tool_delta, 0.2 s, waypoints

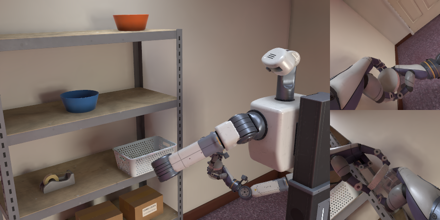R 226 811 1635, -99 -13 9, 14 -42 90, 41, tips 20 25 120, 22 92 123, 5 71 121, -14 71 120, -29 75 109. L 257 765 1621, 0 94 33, -56 27 -78, 66, tips 15 -6 124, 23 -88 125, 6 -87 125, -10 -43 56, -22 -42 51. Base. Camera 1562, 0 27 96, 100 2 0

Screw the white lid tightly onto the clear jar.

R500501501501499499485t499529489i500493501m500495498r500494498l503498500 L501502502499501538485t502477498i498513499m500511499r500501499l500500500 B500500500
